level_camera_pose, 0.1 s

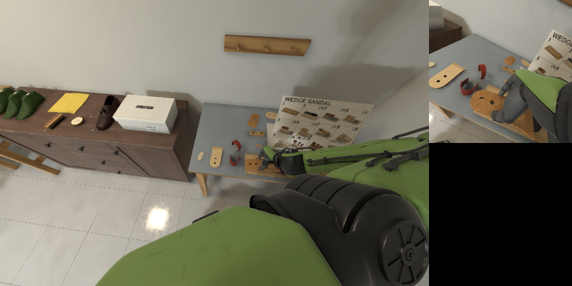R 215 617 277, -19 98 -7, 14 10 98, 25, tips 16 20 124, 16 75 125, 6 45 64, -10 42 56. Base. Head -22 58. Camera 741, 0 85 53, 100 0 0
R554654319481598493514510598025t500500500i500500500m500500500r500500500 B500500500 E500500

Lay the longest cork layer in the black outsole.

R554654319481598493514510598009t501512498i501489498 B500500478
